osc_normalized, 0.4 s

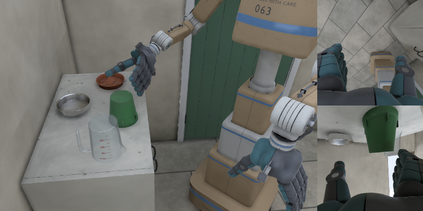R 551 -429 1064, 93 -6 -35, 10 99 8, 156, tips 0 -96 181, 43 93 184, 14 93 184, -14 93 184, -43 93 184. L 654 242 991, 0 0 -100, 0 -100 0, 156, tips 0 97 180, 43 -93 183, 14 -93 183, -14 -93 183, -43 -93 183. Camera 1211 296 1626, -63 -51 -59, -63 78 0

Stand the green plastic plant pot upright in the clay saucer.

[-0.025, 0.187, -0.123, 0.009, 0.106, 0.046, -1.00, 0.000, 0.000, 0.000, 0.000, 0.000, 0.000, 0.000, 0.000, 0.000, 0.000, 0.000, 0.000, 0.000, 0.000, 0.000, 0.000, 0.000, 0.000, 0.000, 0.000, 0.000, -1.00, 0.000, 0.000, 0.000, 0.000, 0.000, 0.000, 0.000, 0.000, 0.000, 0.000, 0.000, 0.000, 0.000, 0.000, 0.000]
